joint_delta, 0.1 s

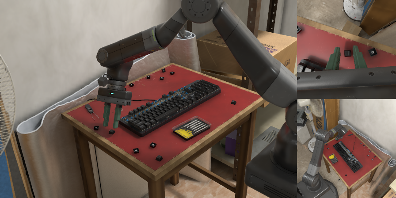R joints -26 53 62 31 67 80, 590 314 40, -18 45 -88, 92 38 0, 27. Torso joints 323. Base. Camera -246 918 710, 63 -60 -49, -71 -71 -5

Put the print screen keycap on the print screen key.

R502512500507492484500 B500500500
